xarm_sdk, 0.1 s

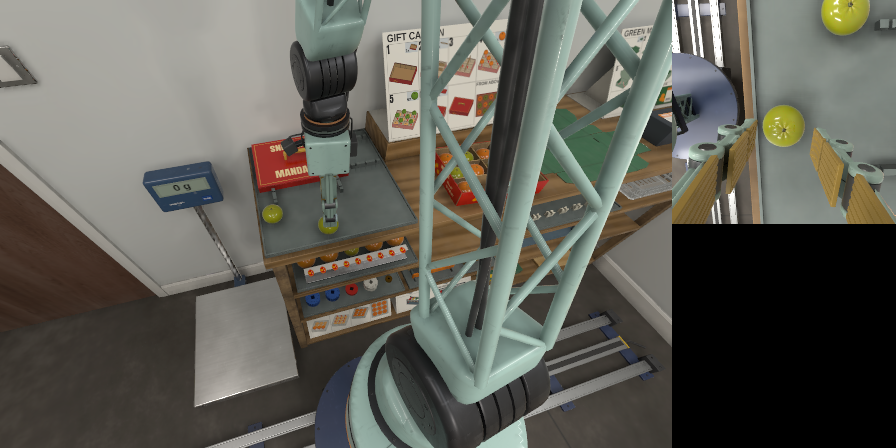R 458 -57 98, 0 -1 -100, 90 -43 0, 62. Camera 44 171 640, 53 -32 -79, -52 -86 0
arm.set_servo_cartesian([458.2, -56.8, 97.6, 179.8, 0.3, 64.7])
arm.set_gripper_position(301)

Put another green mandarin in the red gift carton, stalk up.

arm.set_servo_cartesian([458.7, -56.3, 94.1, 179.9, -0.1, 64.7])
